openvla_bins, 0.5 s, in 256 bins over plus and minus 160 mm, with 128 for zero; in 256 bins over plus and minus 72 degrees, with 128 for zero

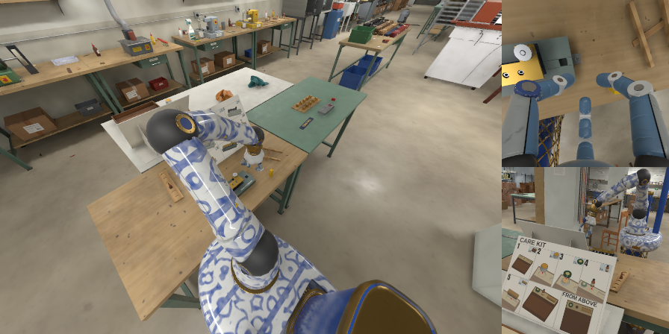R 15 -12 845, 1 40 92, 99 -16 6, 35, tips 0 -25 146, 22 13 146, -22 13 146. Base. Camera 760, 0 -65 -76

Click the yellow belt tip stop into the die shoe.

171 125 136 128 104 62 63 128 128 128 128 128 128 128 128 128 128 128 128
